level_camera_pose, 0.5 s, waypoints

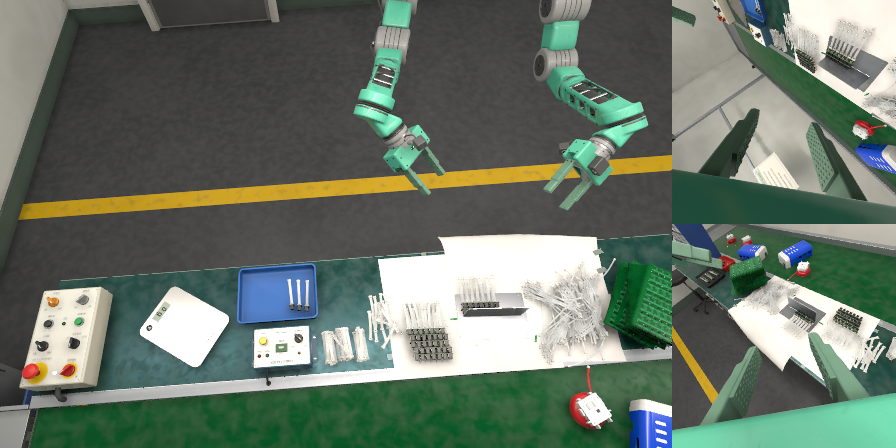R 217 915 594, 63 62 -47, -59 -2 -81, 62. L 510 919 544, -64 41 -65, 71 62 -32, 62. Base. Camera 2018, -3 88 47, 100 3 0
R554729398563562453441498419062 L627730386436541435571562468062 B500500500

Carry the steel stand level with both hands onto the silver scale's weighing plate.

R559727387562559448437499423062 L629726377439541432545588513062
